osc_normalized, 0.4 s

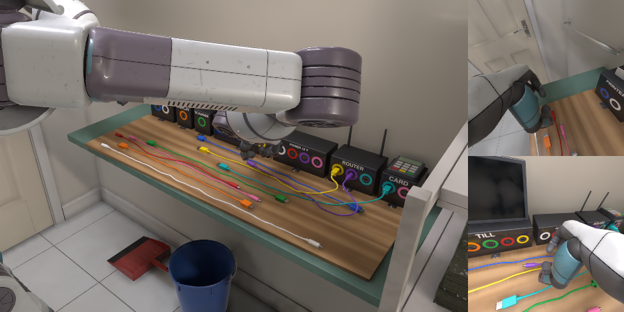R 690 -182 66, 21 31 -93, 84 -54 1, 13, tips 24 35 133, 26 82 135, 9 55 92. L 559 330 150, 28 4 -96, 9 -100 -2, 11, tips 24 -36 133, 26 -81 135, 8 -54 93. Base. Camera -223 -839 730, 66 55 -51, 64 -77 0

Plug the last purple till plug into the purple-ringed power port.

[0.066, 0.117, -0.176, -0.095, 0.054, 0.160, 0.83, -0.001, 0.016, -0.003, -0.001, -0.013, -0.004, 0.000, 0.000, 0.000, 0.000, 0.000, 0.000, 0.000, 0.000, 0.000, 0.81, 0.000, 0.000, 0.000, 0.000, 0.000, 0.000, 0.000, 0.000, 0.000, 0.000, 0.000, 0.000]
